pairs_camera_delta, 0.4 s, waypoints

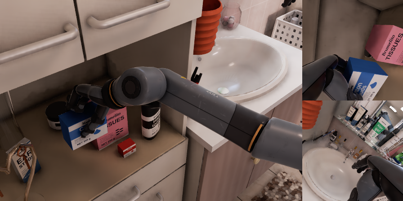R 451 -270 848, 1 77 64, -62 -50 60, 96, tips 17 -13 122, 29 106 124, 6 107 125, -18 107 121. L -175 52 704, -55 76 34, 57 64 -52, 45, tips 17 -14 124, 26 -75 125, 6 -76 125, -14 -43 56. Camera 681, -1 -77 -64

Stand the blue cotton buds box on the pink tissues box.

L: position x=+8 y=-45 z=+61 rotation rx=+0.0 ry=+0.3 rz=-1.1 grip=-14 thumb thumb_x=+1 thumb_y=-13 thumb_z=-1 index index_x=-1 index_y=+6 index_z=-1 middle middle_x=+0 middle_y=+7 middle_z=-1 ring ring_x=+0 ring_y=+0 ring_z=+0
